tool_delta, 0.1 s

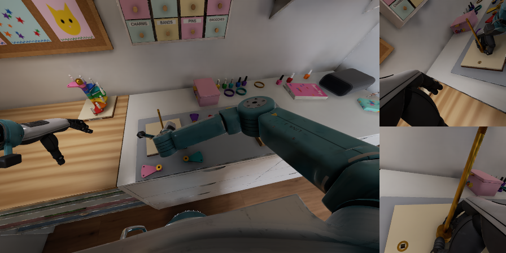R -126 517 353, -41 89 22, 40 -4 92, 11, tips 17 29 105, 17 66 108, 7 44 64. L -372 366 212, 0 100 0, -22 0 -98, 96, tips 15 12 123, 21 -106 124, 4 -106 125. Base. Head -12 52. Camera 537, 0 79 62, 100 0 0

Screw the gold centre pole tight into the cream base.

R496500500479497540489t500504499i501492496m500501499 L500500500 B500500500 E500500
